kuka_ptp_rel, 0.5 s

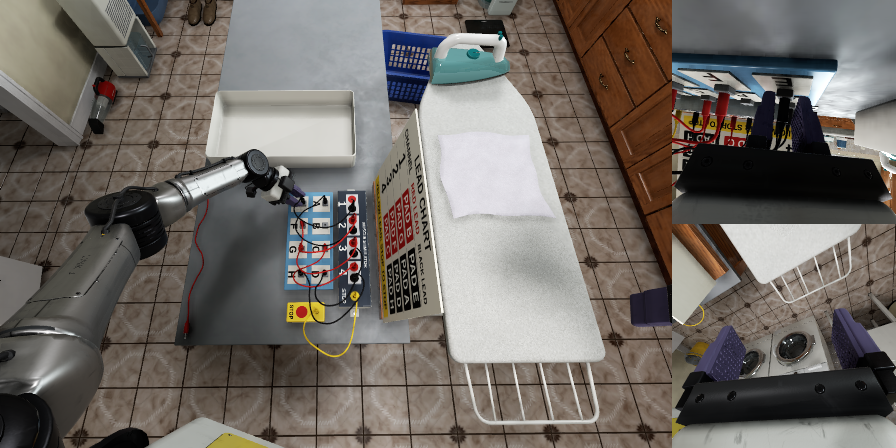R joints -13 116 11 131 108 -71 43, 355 -376 477, 0 0 -100, 0 -100 0, 94. L joints 47 33 -79 50 118 -52 -98, 553 242 43, 3 -64 -77, 100 5 0, 21. Torso joints 626. Head 17 69. Camera 213 16 849, 34 11 -93, 30 -96 0

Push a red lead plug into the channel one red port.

R: PTP_REL {A1 0.15, A2 -0.07, A3 -0.11, A4 -0.02, A5 -0.02, A6 -0.12, A7 -0.08}
L: PTP_REL {A1 10.86, A2 13.21, A3 -10.12, A4 23.39, A5 -14.31, A6 4.50, A7 20.17}
